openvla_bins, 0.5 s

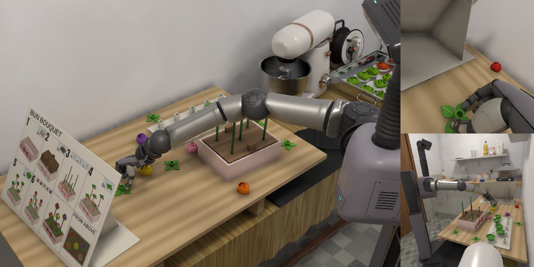R -239 157 1507, -22 93 29, -84 -33 43, 11, tips 13 23 105, 13 56 105, 5 36 62, -8 34 56. Base. Camera 1167, 2 -80 -59

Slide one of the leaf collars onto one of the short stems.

128 129 128 128 128 128 0 128 135 127 129 121 127 128 127 125 128 128 125 128 128 128
